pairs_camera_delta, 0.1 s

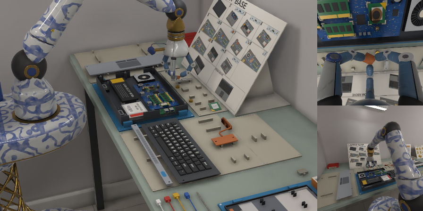R 63 -101 1896, 2 89 46, 25 -45 86, 27, tips 0 -22 132, 18 10 132, -19 10 132. Base. Camera 832, -3 -89 -46

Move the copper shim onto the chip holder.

position x=+23 y=+5 z=+5 rotation rx=+0.5 ry=+7.3 rz=+3.3 grip=-15 thumb thumb_x=+0 thumb_y=+2 thumb_z=-1 index index_x=-5 index_y=-2 index_z=-2 middle middle_x=+5 middle_y=-2 middle_z=-2
